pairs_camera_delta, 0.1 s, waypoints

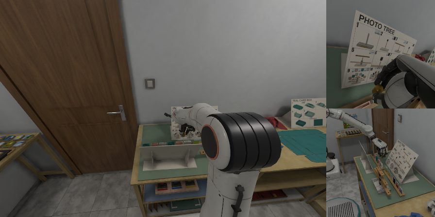R 165 194 855, -1 84 54, 64 -41 65, 18, tips 21 43 176, 34 83 178, 8 82 177, -14 61 80, -31 60 72. Base. Camera 775, 0 -85 -53

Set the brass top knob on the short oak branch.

position x=+72 y=-4 z=-33 rotation rx=-0.1 ry=+1.5 rz=+0.8 grip=-15 thumb thumb_x=+2 thumb_y=+18 thumb_z=-5 index index_x=-2 index_y=-8 index_z=-3 middle middle_x=+0 middle_y=-7 middle_z=-3 ring ring_x=+0 ring_y=+0 ring_z=+0 little little_x=+1 little_y=+0 little_z=+0 | base forward=+0 left=+0 turn_left=+0.0
